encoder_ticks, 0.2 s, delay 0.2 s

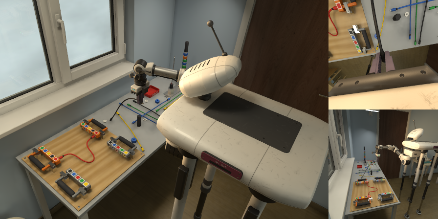R joints 84 111 -77 108 -66 95 26, 640 -189 299, -1 -1 -100, 3 -100 1, 12. Torso joints 580. Base. Camera -152 743 1155, 44 -67 -60, -80 -60 7
3001,3315,1169,3279,1299,3130,2347,12,580,0,0,2048

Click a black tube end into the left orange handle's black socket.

2853,3395,1173,3062,1368,3224,2456,0,580,0,0,2048
